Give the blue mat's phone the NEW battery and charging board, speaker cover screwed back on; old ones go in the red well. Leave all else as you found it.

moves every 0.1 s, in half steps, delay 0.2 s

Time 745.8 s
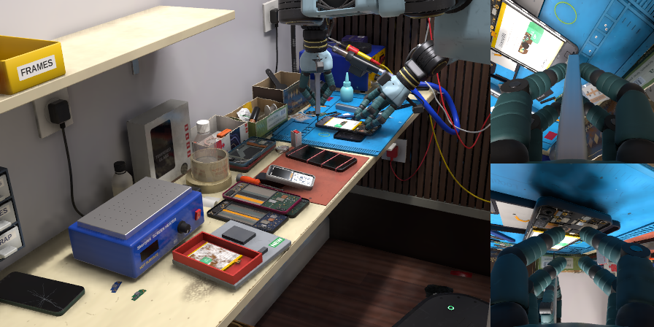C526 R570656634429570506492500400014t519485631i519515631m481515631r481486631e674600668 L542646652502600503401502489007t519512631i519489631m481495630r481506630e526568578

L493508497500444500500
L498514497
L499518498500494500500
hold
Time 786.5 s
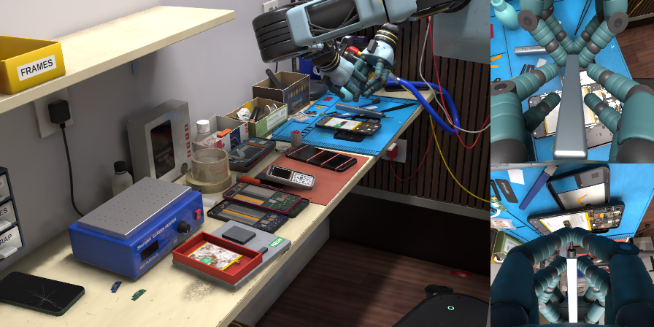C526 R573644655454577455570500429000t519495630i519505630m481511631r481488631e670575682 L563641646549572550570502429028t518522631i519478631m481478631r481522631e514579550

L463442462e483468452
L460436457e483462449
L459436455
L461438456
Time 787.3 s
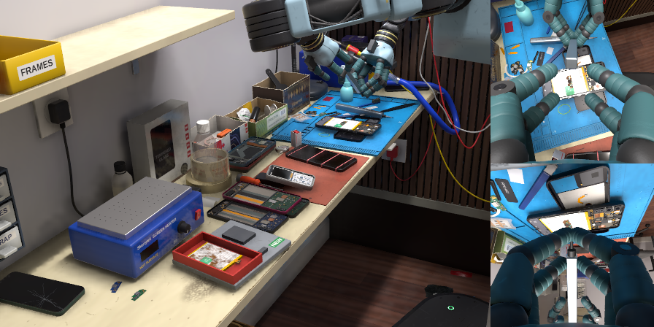C526 R573644655454577455570500429000t518495630i519505630m481511631r481488631e670575682 L551623635548572550571502429029t518522631i519477631m481478631r481522631e510569534

hold
hold
hold
L497500488
L491500477
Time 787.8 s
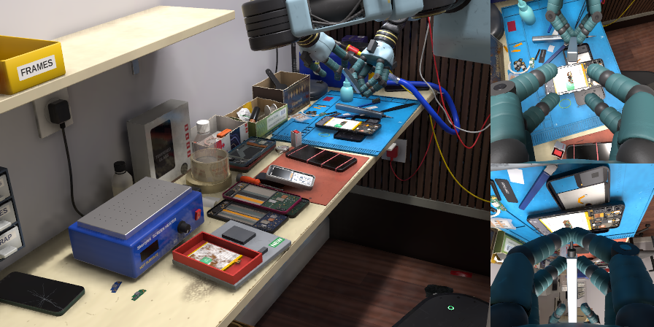C526 R573644655454577455570500428000t518495630i519505630m481511631r481488631e670575682 L549621633549572550570502429029t518522631i519477631m481478631r481522631e509568531

L481500460
L471500445
L464500433499498498500
L462500430497494499500
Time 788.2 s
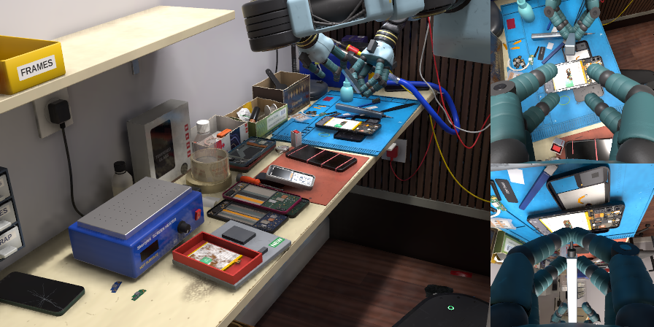C526 R573644655454577455570500429000t518495630i519505630m481511631r481488631e670575682 L548621630549572550570502429029t518522631i519477631m481478631r481522631e510568528

R499498498502506499500 L468502440490482499500
R496496500502516496500 L478504452483470499500
R491494501502532492500 L491506470474454499500
R488494503503548489500 L500508481468444498500
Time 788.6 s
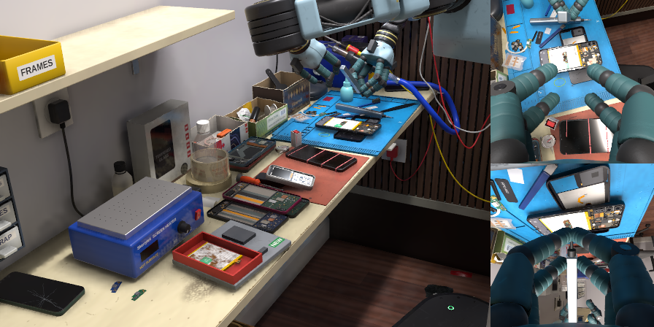C526 R573644655454577455569500428000t518495630i519505630m481511631r481488631e670575682 L541621619547572551573500432029t518522631i519477631m481478631r481522631e511566517

R483492503502560487500t500512494i500482490m500478488r500521490 L504508488466436497500
R482490504503568486500t500513493i500480488m500475487r500523488 L506508491464434499500
R480490503502572485500t500515492i500478486m500473485r500526486 L506508491464434499500e490488534
R479488504504574484500t500516491i500476485m500472483r500527485 L505510492464434499500
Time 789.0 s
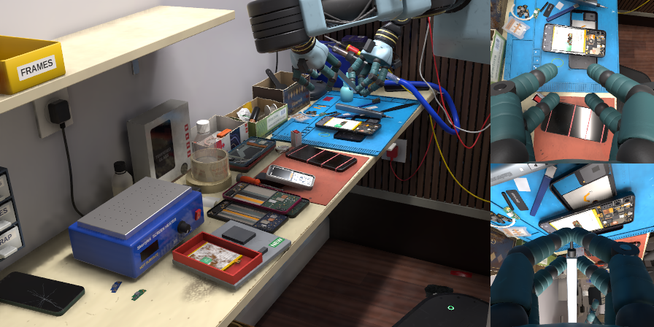C526 R570644656450580468551497414000t518495630i519505630m481511631r481488631e670573682 L540623615533580550589490456029t518522631i519477631m481478631r481522631e512564514

R477488505504574484500e454504502 L502510492464432499500
R475488506505574485500 L504510491464432499500
R475488506503574486500 L504510491464432499500
R475490506501574486500 L505510492464432499500
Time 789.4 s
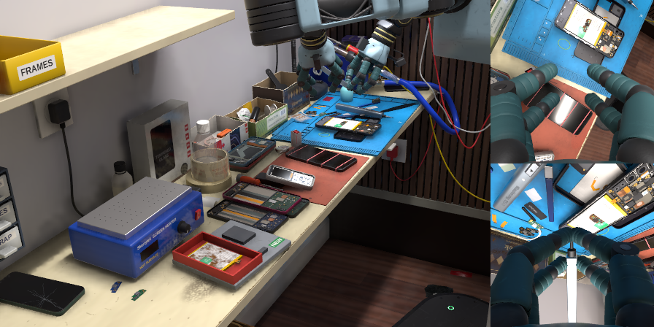C526 R567642657449586490512496401000t519495630i519505630m481511631r481488630e666573683 L540625614517590541599484495029t518523631i519477631m481478631r481522631e510563519

R474492504494572487500 L505510492464432499500
R470492504489572490500 L506510491464434499500
R466492506482572494500 L508510493464434499500
R463490508480570498500 L506510494466434497500
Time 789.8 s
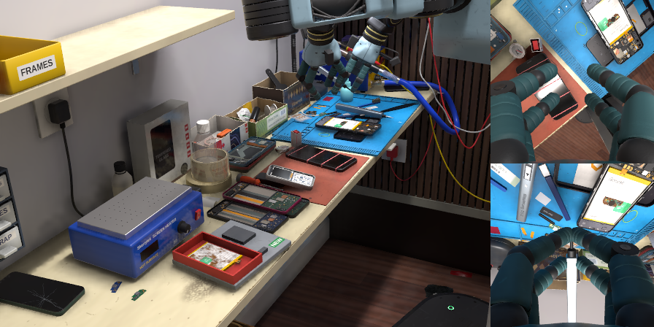C526 R562641659457590510471497404000t519495630i519505630m481511631r481488630e656576682 L541627612505596526592486536029t518523631i519477631m481478631r481522631e509563529

R464492510477570500500 L504510500471432494500
R466492509475570501500 L505510501478430495500e504500545
R466492509476570503500e457510484 L506510506486428492500
R466492509476570503500e457508484 L507510508495426491500
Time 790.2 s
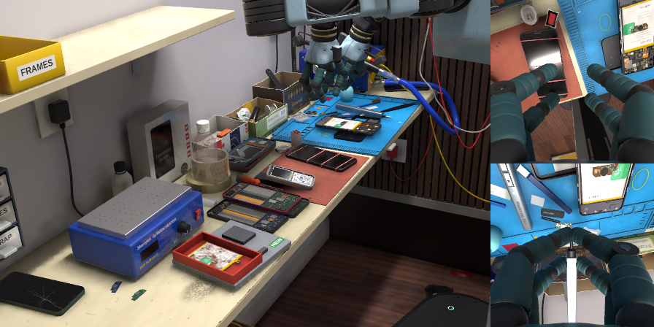C526 R556640661465592516435489425000t519495630i519505630m481511631r481488630e647579679 L541629611500600507571495570029t518523631i519477631m481478631r481522631e509564539

R465492507476570503500 L506510510499426491500
R467492508475570501500 L508512509501426490500
R466490509475570501500 L509510511503426489500
R467492511475568501500 L509510511503424489500
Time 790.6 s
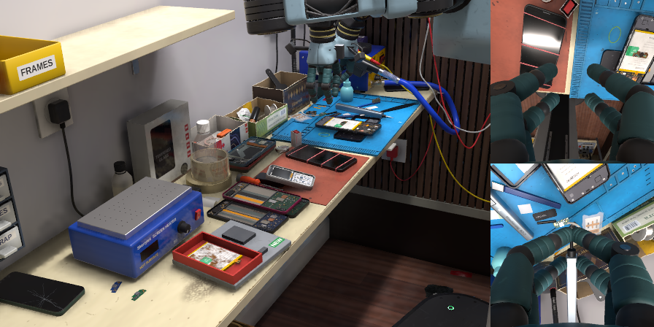C526 R551639663471595516411480459000t519495630i519505630m481511631r481488631e640580677 L542631612504600502536497593029t518523631i519477631m481478631r481522631e509564542

R466492509476568503500 L509510511503424489500
R464492510476568503500 L509510511503424489500
R460490511477568505500 L509512511503426489500
R451490511477568505500 L509512511501426490500
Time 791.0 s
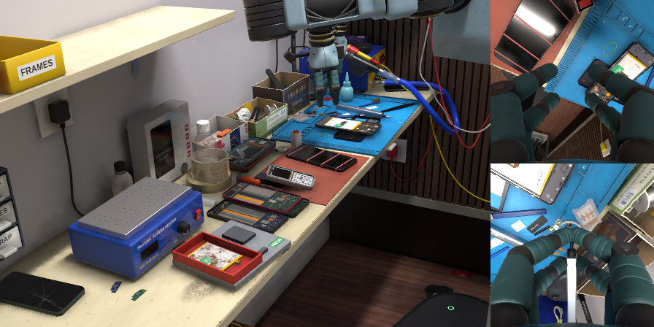C526 R545638665477597512403476500000t519495630i519505630m481511631r481488631e633582673 L544633614508600506493495600029t518523631i519477631m481478631r481522631e510567542

R434488514478566511500 L510510513501426490500
R415486519480564517500 L510508513502426492500
R399484522482560525500 L510508513504428491500
R390484523484558528500 L509508511504432491500
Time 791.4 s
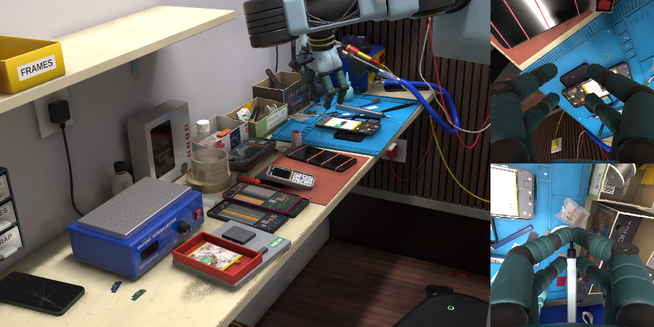C526 R537637667478597507412477541000t519495630i519505630m481511631r481488631e626583668 L545635616511599510452496588029t518523631i519477631m481478631r481522631e510569541

R398490520483548529500 L507506508502444492500
R413500518481536530500 L508504505501460495500
R439510519477520531500 L507502503501476497500
R461518517475508532500
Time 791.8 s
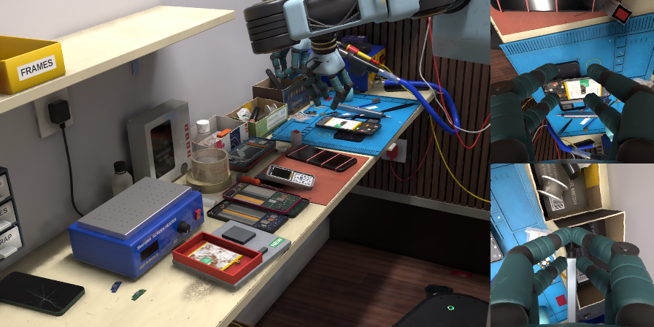C526 R519635671468595505434474570000t519495630i519505630m481511631r481488631e614580659 L546636618511598516422498562029t518523631i519477631m481478631r481522631e510572540

R481520514479502527500
R491516512485498521500
R497510507492498514500
Rm500473484
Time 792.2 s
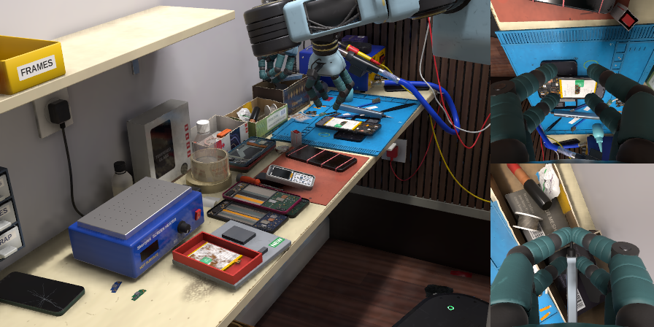C526 R510637673454589495444475579000t519495630i519505630m481511631r481488630e610580654 L547637619510598517416499554029t518523631i519477631m481478631r481522631e511573540

Rt500511495i500484491m500480490r500520491
Rt500506497i500491495m500487494r500512495
hold
Rt500506497
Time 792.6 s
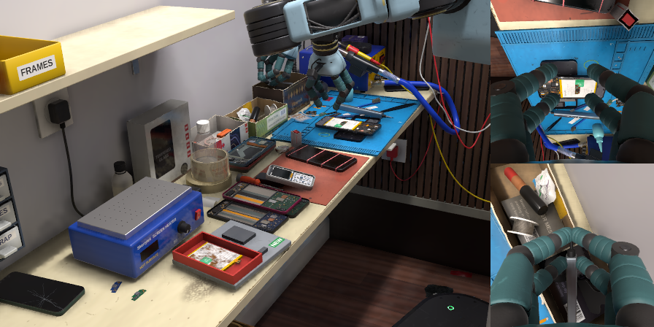C526 R509639674449585491445475580000t519495630i519505630m481510631r481487631e610582655 L547637619510598517416499554029t518523631i519477631m481478631r481522631e511573540

hold
hold
R506496499 L503498501
hold
hold
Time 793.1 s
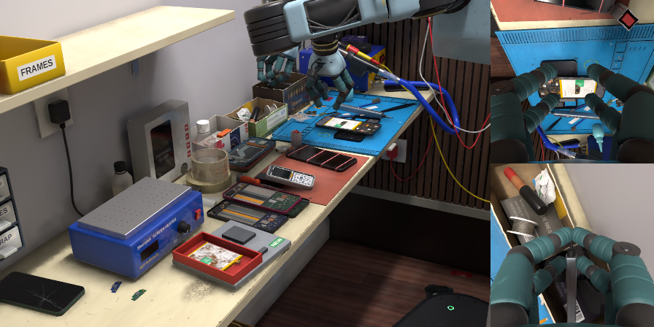C526 R509639674448585492445475580000t519494630i519506630m481511631r481487631e610582655 L547637619510598517416499554029t518523631i519477631m481478631r481522631e511573540

hold
R504498500
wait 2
R506500499
R506504499
R504510500
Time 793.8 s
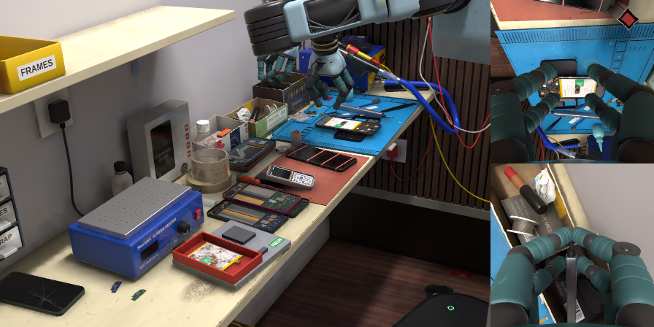C526 R509639674448585492445475580000t519494630i519506630m481511631r481487631e611582655 L547636619510598517416499554029t518523631i519477631m481478631r481522631e511573540

R504514500
R504514502
R505514501
R505510501
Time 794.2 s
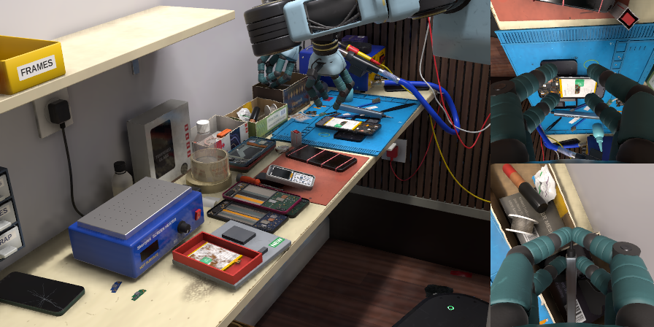C526 R510641674448585492445475580000t519494630i519506630m481511631r481487631e611582654 L547636619510598517416499554029t518523631i519477631m481478631r481522631e511573540

R504508500
hold
R506502499t500507497i500488495m500485494r500515494
Rt500509496i500486493m500482492r500517492
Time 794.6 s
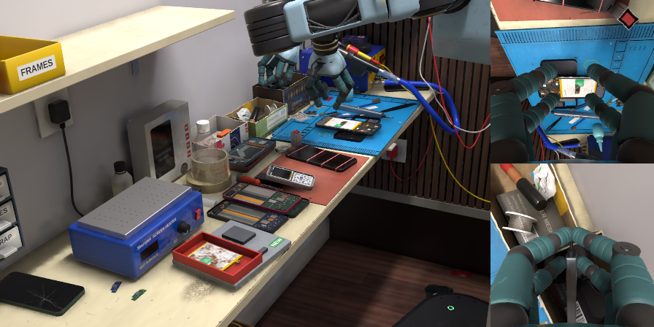C526 R510642675448585492445475580000t519494630i519506630m481511631r481487631e610582653 L547636619510598517416499554029t518523631i519477631m481478631r481522631e511573540

Rt500511495i500483491m500479490r500520491
Rt500512494i500481489m500477488r500522489
Rt500514493i500478487m500474486r500525487
Rt500515491i500476485m500472483r500527485
hold
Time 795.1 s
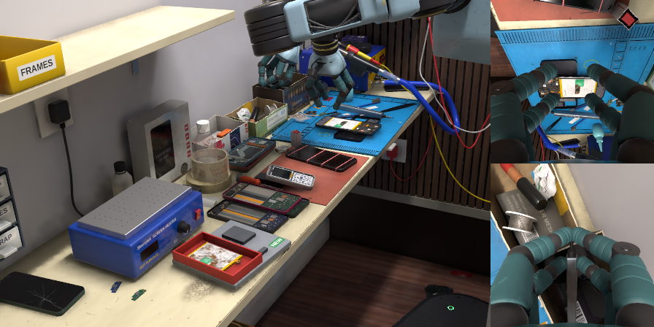C526 R510643675448585492445475580000t519495630i519505630m481511631r481488631e610582653 L547636619510598517416499554029t518523631i519477631m481478631r481522631e511573540

Rt500513493i500478487m500474486r500525487
Rt499506497i500488494m500484492r500516493
Rt499495501i500503500m500498499r500503499
Rt500491501i500508501m500503500r500498500
Rt500492502r500498501
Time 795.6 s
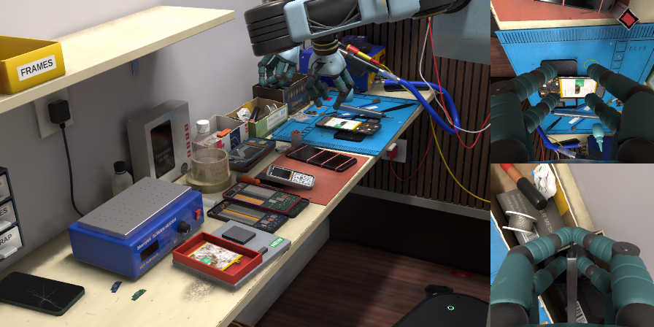C526 R510643674448585492445475580000t519494629i519506630m481511631r481488631e610582653 L547636619510598517416499554029t518523631i519477631m481478631r481522631e511573540

hold
Rt500495501i500506501m500504500r500496501
Rr500497500
Rm500502500r500498500
